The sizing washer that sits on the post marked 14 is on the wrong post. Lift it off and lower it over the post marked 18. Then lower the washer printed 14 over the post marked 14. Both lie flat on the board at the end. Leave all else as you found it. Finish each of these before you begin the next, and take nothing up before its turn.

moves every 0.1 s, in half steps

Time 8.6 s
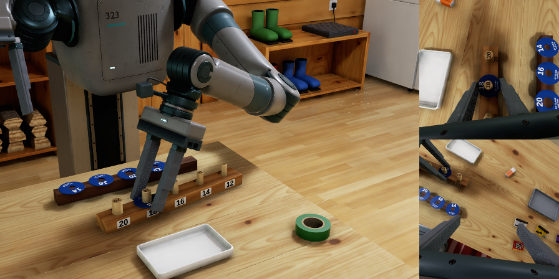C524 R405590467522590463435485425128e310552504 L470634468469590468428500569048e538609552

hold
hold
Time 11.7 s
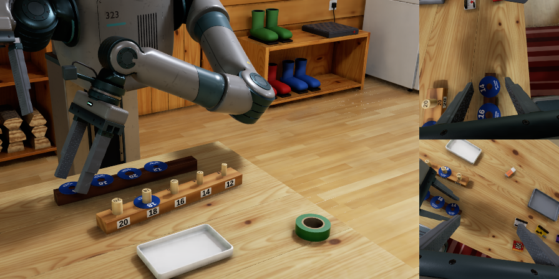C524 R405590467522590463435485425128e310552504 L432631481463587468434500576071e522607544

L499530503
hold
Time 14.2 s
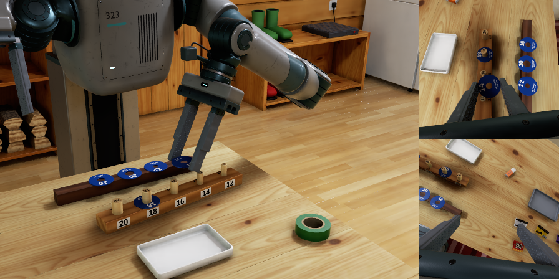C524 R405590467522590463435485425128e309552504 L489622487466587465429500570048e560606567

L545528506
L523528503
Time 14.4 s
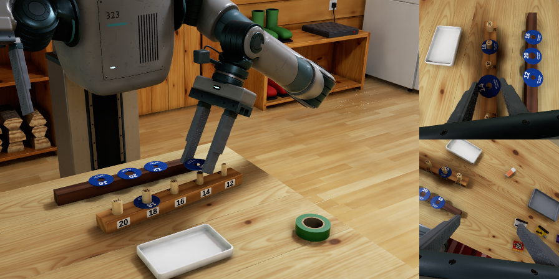C524 R405590467522590463435485425128e309552504 L494624487466587465428500569048e563607570

L506520503
hold
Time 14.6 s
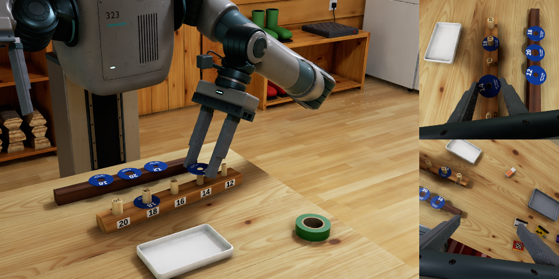C524 R405590467522590463435485425128e309552504 L495626487467588465428500569048e563608571

L501504502
hold
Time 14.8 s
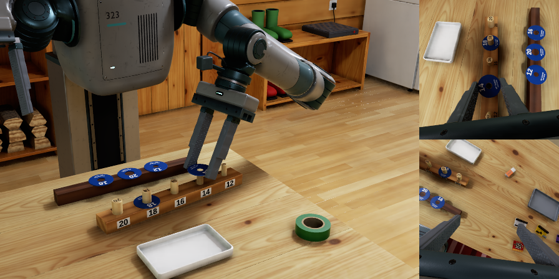C524 R405590467522590463435485425128e309552504 L495627487467588465428500569048e563608571

hold
hold
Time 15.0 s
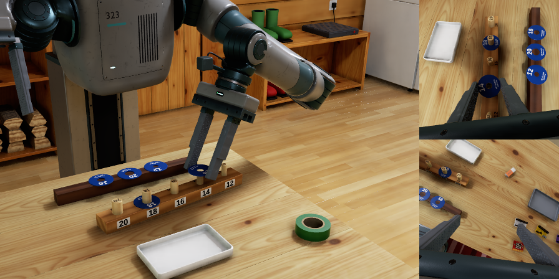C524 R405590467522590463435485425128e309552504 L495627487467588465428500569048e563608571

L499502503
L499504503
L499508503
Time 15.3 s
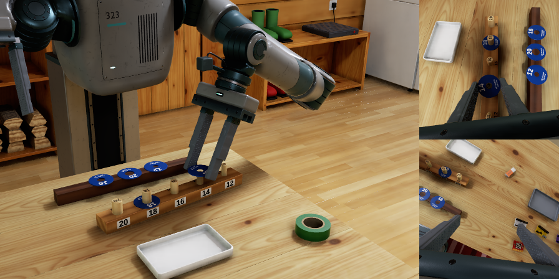C524 R405590467522590463435485425128e309552504 L495627487467587465428500569048e563608571

L501510502
L501516502
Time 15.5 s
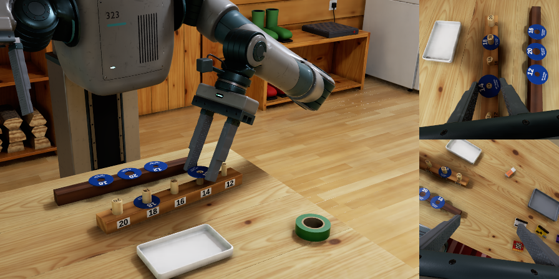C524 R405590467522590463435485425128e309552504 L495628487467587465428500569048e563609571

L501520502
L499526503
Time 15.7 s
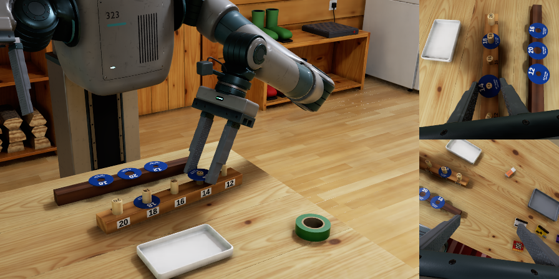C524 R405590467522590463435485425128e309552504 L495630487467587465428500569048e563610571

L499530503
L499528503
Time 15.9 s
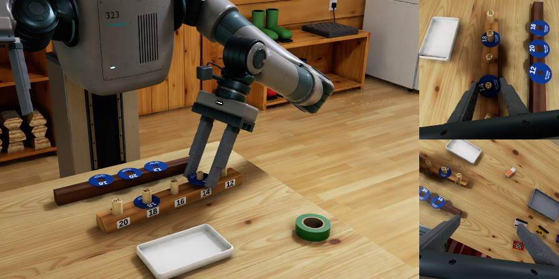C524 R405590467522590463435485425128e309552504 L495632487467588465428500569048e563611572

L501522502
hold
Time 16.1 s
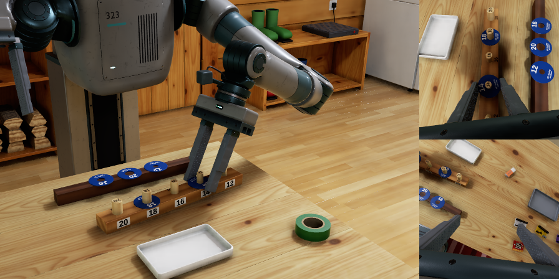C524 R405590467522590463435485425128e309552504 L495634487467588465428500569048e563612573

hold
hold
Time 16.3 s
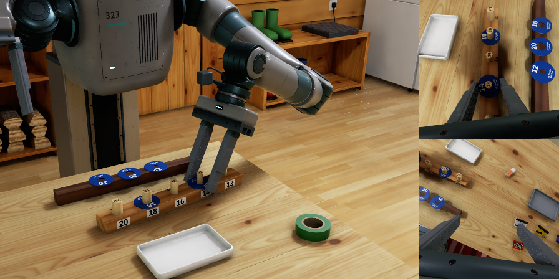C524 R405590467522590463435485425128e309552504 L495634487467587465428500569048e563612573

L499502503500500500523
hold
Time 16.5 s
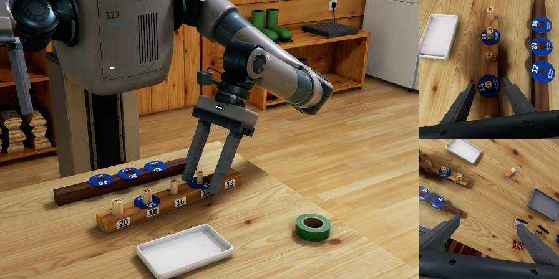C524 R405590467522590463435485425128e309552504 L495634487467587465428500569071e563612573

L499502503
hold
L499492503
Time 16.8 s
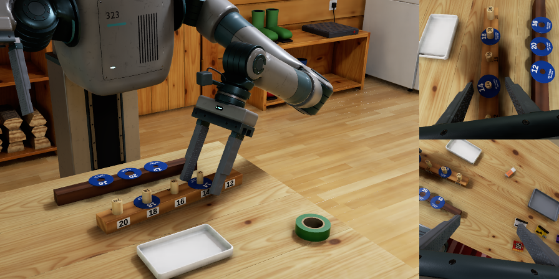C524 R405590467522590463435485425128e309552504 L495634487467587465428500569071e563613573

L501476502
L502450503
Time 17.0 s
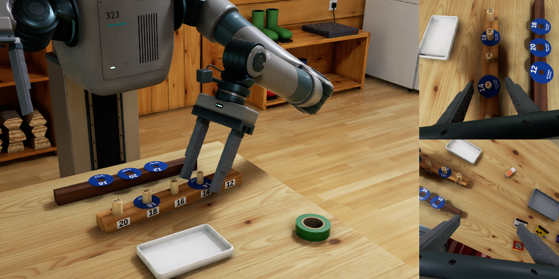C524 R405590467522590463435485425128e309552504 L495632487467587465428500569071e563612573

L503426505
L510410513
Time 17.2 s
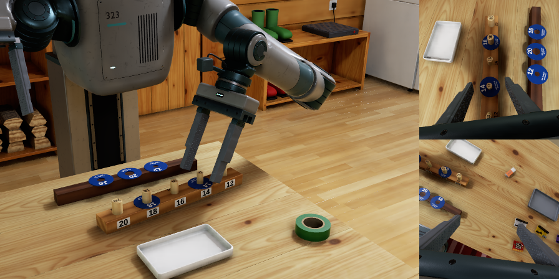C524 R405590467522590463435485425128e309552504 L495626487467587465428500569071e563608571

L520402523
L531404533e523442496
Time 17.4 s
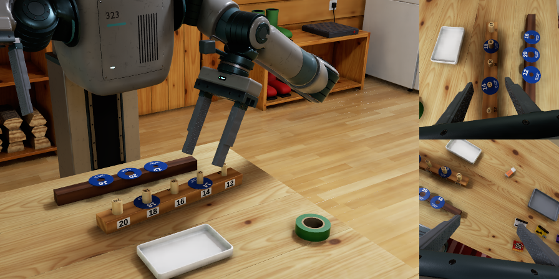C524 R405590467522590463435485425128e309552504 L497617489467587465428501569071e565603570

L534410538
L531424538
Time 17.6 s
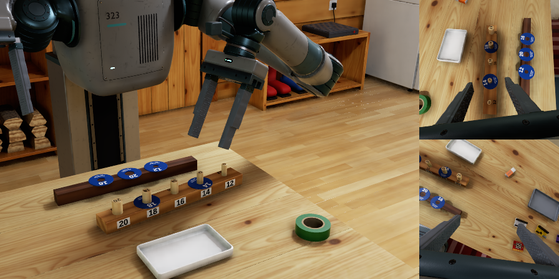C524 R405590467522590463435485425128e310552504 L500610492467587464428501569071e567599570

L526440529
L518462519
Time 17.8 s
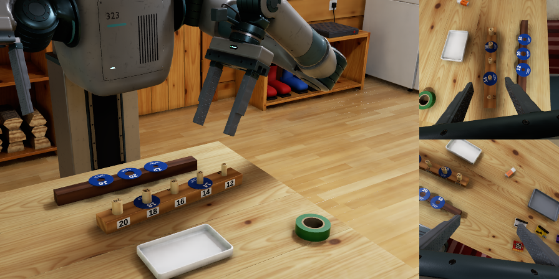C524 R405590467522590463435485425128e310552504 L502604494467587464428501569071e569596571

L510482513
L504494507
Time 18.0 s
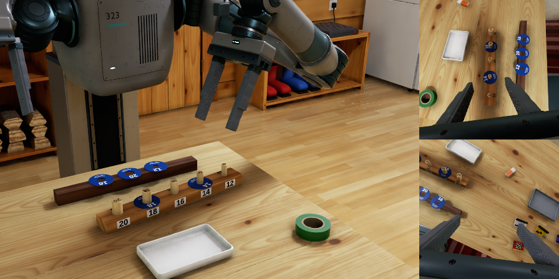C524 R405590467522590463435485425128e310552504 L503603495467587465428500569071e570595572

hold
L499500503
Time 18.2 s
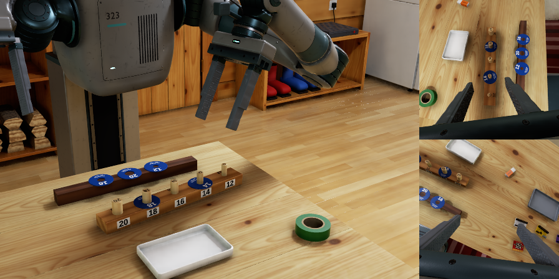C524 R405590467522590463435485425128e310552504 L503603495467587465428500569071e570594572

hold
hold
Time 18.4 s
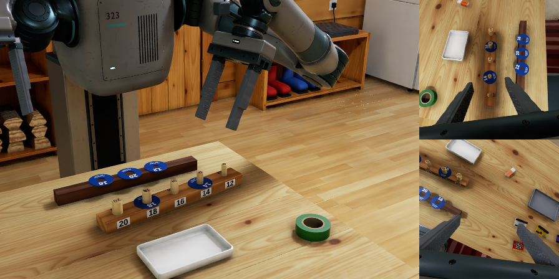C524 R405590467522590463435485425128e310552504 L503603495467587465428500569071e570594572

hold
hold
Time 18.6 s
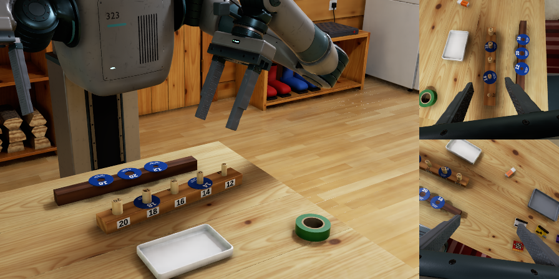C524 R405590467522590463435485425128e310552504 L502603495467587465428500569071e570594572

hold
hold
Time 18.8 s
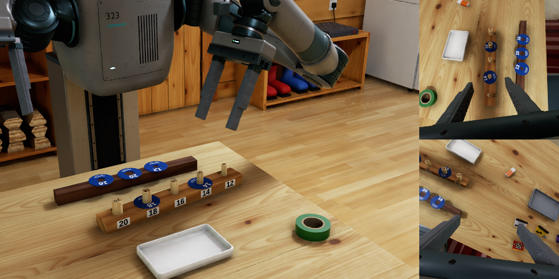C524 R405590467522590463435485425128e310552504 L502603495467587465428500569071e570594572

done
